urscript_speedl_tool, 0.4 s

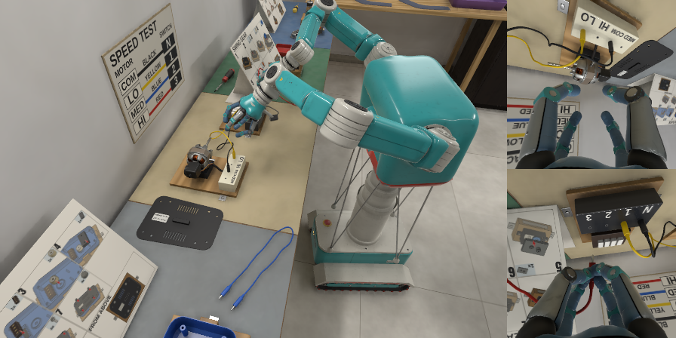R 28 674 1148, -68 72 13, -68 -57 -46, 2, tips 0 -2 121, 7 0 123, 0 13 121, -11 0 121. L -73 619 802, -68 72 -14, 63 48 -61, 47, tips 0 30 123, 30 0 123, 0 -31 123, -30 0 123. Base. Camera 823, -1 71 70, 100 1 0

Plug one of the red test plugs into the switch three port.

speedl(in_tool([0.045, -0.033, 0.074, -0.04, -0.15, -0.29]), a=5) # right
rq_move(255) # right
set_thumb([0.000, 0.000, 0.000]) # right
set_index([0.000, 0.000, 0.000]) # right
set_middle([0.000, 0.000, 0.000]) # right
set_ring([0.000, 0.000, 0.000]) # right
speedl(in_tool([0.000, 0.000, 0.000, 0.00, 0.00, 0.00]), a=5) # left
rq_move(160) # left
set_thumb([0.000, 0.000, 0.000]) # left
set_index([0.000, 0.000, 0.000]) # left
set_middle([0.000, 0.000, 0.000]) # left
set_ring([0.000, 0.000, 0.000]) # left
set_base([0.000, 0.000, 0.000])
